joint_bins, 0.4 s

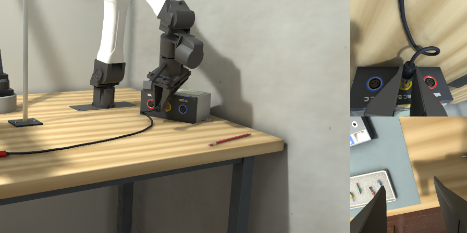R joints 0 27 73 83 89 2, 398 -296 917, -4 3 -100, 5 100 2, 75. L joints -9 6 116 73 105 106, 290 340 844, -30 22 -93, -89 -41 19, 18. Camera 1551 -555 1177, -78 59 -23, 59 81 6

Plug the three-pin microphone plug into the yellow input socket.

128 128 128 128 128 128 255 126 127 129 127 130 127 26
